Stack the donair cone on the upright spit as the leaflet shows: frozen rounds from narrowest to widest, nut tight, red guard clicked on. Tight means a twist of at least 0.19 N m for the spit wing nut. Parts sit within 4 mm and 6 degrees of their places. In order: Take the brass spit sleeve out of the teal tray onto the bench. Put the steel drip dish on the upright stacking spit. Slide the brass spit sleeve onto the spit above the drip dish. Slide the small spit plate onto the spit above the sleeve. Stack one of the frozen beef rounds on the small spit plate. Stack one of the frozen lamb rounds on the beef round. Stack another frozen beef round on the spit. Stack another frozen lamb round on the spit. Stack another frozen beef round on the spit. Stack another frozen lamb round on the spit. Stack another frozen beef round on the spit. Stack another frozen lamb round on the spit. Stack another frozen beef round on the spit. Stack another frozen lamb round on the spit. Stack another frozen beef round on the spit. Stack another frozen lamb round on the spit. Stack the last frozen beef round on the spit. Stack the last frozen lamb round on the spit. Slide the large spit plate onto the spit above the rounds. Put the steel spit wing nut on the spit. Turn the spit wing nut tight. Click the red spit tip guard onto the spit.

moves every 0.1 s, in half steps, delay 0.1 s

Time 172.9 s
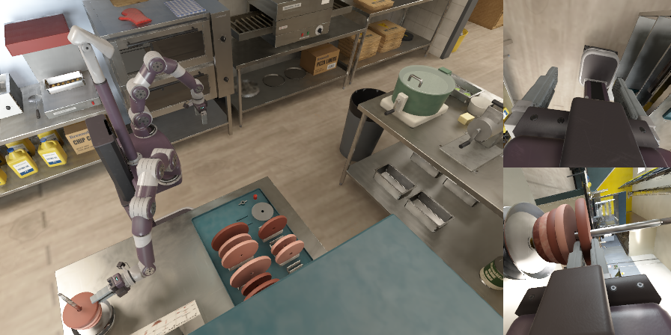C548 R343810346419507441493400497016e393748417 L423796611499600500550500414094e382688589

hold
hold
R501496506500502500510
R501496506500502500506
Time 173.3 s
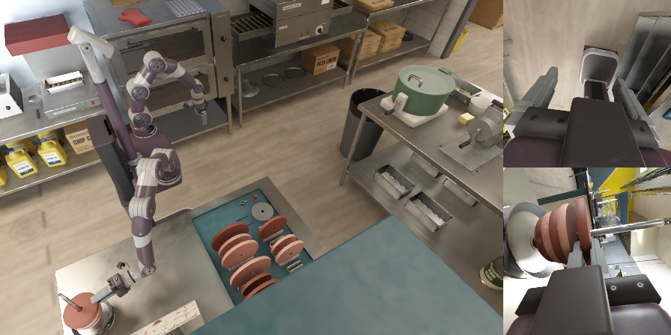C548 R343810346420508441493400497016e393748417 L423796611499600500550500414094e382688589

hold
R500498502
R511498510
R531496523
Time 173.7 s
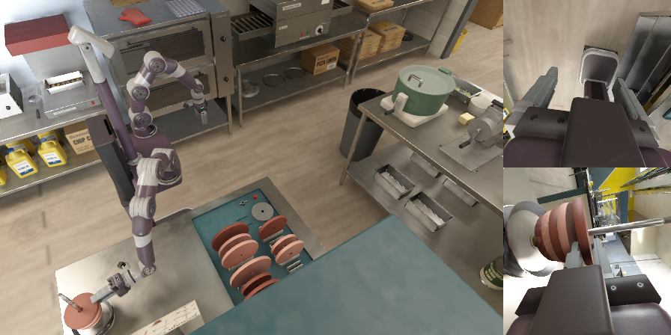C548 R343810347419508441492400497022e393748417 L423796612499600500550500414094e382688589

R553484536500498500508
R569464544499496502500
R574456537497488505500
R568462516496476507500
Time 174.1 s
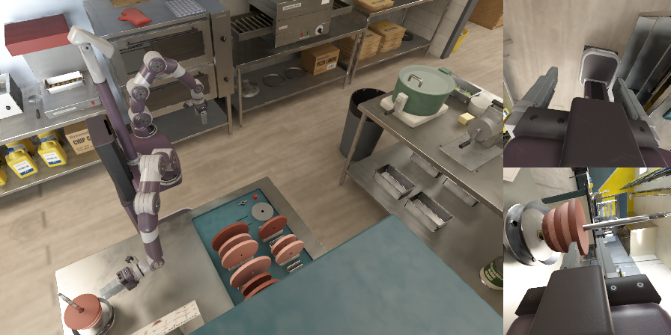C548 R354807354420507440493400497030e400742419 L423796611499600500550500414094e382688589

R562468499492466508500
R558470493492464508500
R561472495492464510500
R561472497492462510500
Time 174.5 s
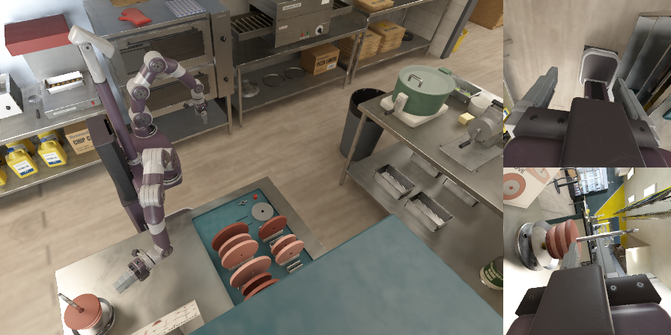C548 R369799355438499422500400501030e404735423 L423796611499600500550500414094e382688588

R564472498490462511500
R564472500491464513500
R565474502491464515500
R565474502491464515500
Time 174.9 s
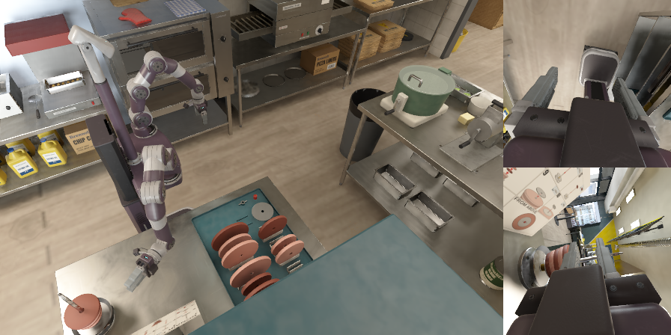C548 R383793354461490408508401508030e404734425 L423796612499600500550500414094e382688588

R565474504491464515500
R567474505491464515500
R568476507492464517500
R566478508492464518500
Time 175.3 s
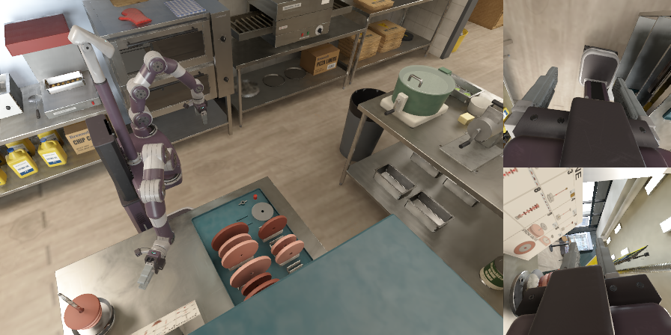C548 R396789355484482403515402516030e404733426 L423796612499600500550500414094e382688588

R567480510492464518500
R567480512490466519500
R561482511490468517500
R552484511494472516500
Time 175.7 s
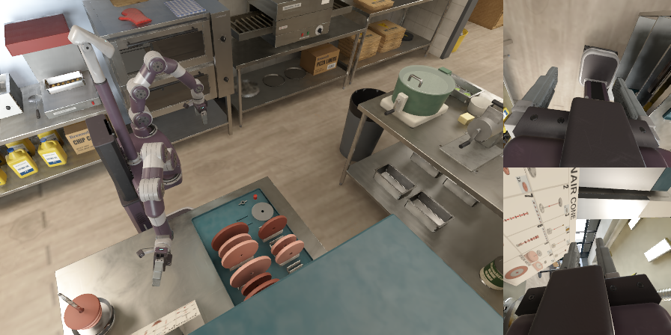C548 R412784357515476404524407527030e403732427 L423796612499600500550500414094e382688588

R552486511494474516500
R559484514492472518500
R564484517491468521500
R565486518491466523500
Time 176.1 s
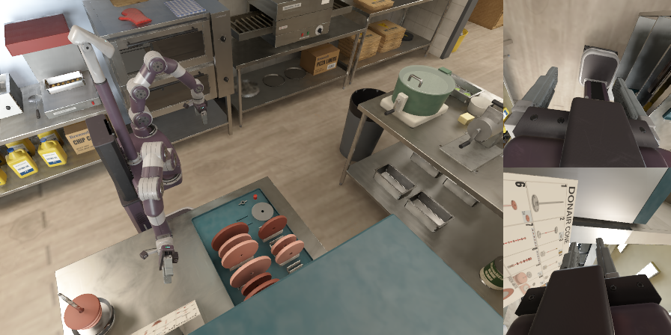C548 R425782359536475410530412537030e402730427 L423796612499600500550500414094e382688588

R563488519491468523500
R561490519491468523500
R561490521489468523500
R559492522490468525500
